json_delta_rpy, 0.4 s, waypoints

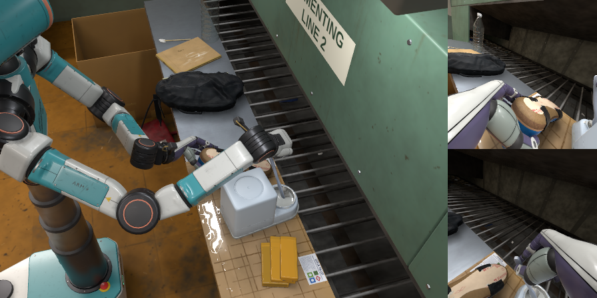R 680 -188 181, -7 38 -92, 95 30 5, 0, tips 14 42 122, 16 59 122, 6 34 76, -8 29 66, -17 31 59. L 526 -101 81, 72 -39 -57, -47 -88 0, 71, tips 15 -6 122, 22 -95 122, 4 -87 123, -12 -84 120, -28 -85 106. Camera 340 -956 1107, 17 64 -75, 97 -25 1

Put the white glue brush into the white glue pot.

{"right": {"position": {"x": 1.1, "y": -56.5, "z": 16.9}, "rotation": {"roll": 22.3, "pitch": -0.8, "yaw": -5.9}, "thumb": {"thumb_x": 0.8, "thumb_y": 7.8, "thumb_z": -2.8}, "index": {"index_x": 1.2, "index_y": -5.7, "index_z": -1.9}, "middle": {"middle_x": 0.2, "middle_y": -1.1, "middle_z": -1.8}, "ring": {"ring_x": -0.7, "ring_y": 0.1, "ring_z": -1.7}, "little": {"little_x": 0.2, "little_y": 0.1, "little_z": 0.4}}, "left": {"position": {"x": 0.1, "y": -0.5, "z": 0.2}, "rotation": {"roll": -0.2, "pitch": 0.0, "yaw": -0.5}, "grip": 0.60, "thumb": {"thumb_x": 1.6, "thumb_y": -15.2, "thumb_z": -2.0}, "index": {"index_x": -0.8, "index_y": 16.5, "index_z": 2.8}, "middle": {"middle_x": 0.1, "middle_y": 3.5, "middle_z": 0.0}, "ring": {"ring_x": 0.0, "ring_y": 0.5, "ring_z": 0.0}, "little": {"little_x": 0.1, "little_y": -0.1, "little_z": 0.4}}}
